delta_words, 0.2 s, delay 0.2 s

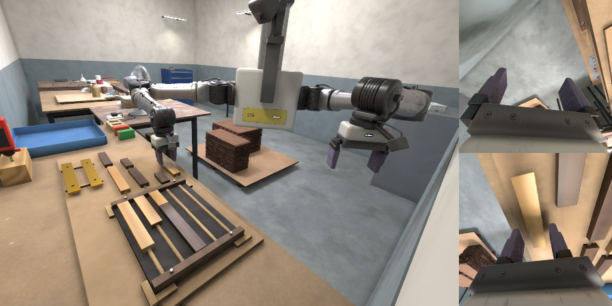R -239 380 757, 0 100 0, -75 0 -66, 46. L 330 227 472, 0 100 0, -99 0 11, 94. Base. Camera 436, 2 41 91, 100 -5 0

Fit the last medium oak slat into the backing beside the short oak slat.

R down 27 tipaway 0 L right 0
